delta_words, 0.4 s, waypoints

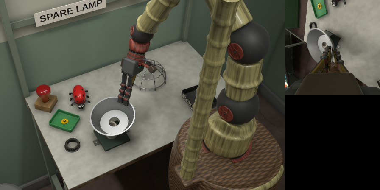R -25 1088 977, -21 91 -36, 49 42 76, 8. Camera 1241, 3 74 68, 100 -4 0

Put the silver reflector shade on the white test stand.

R right 1 down 8 tipaway 0 close 8
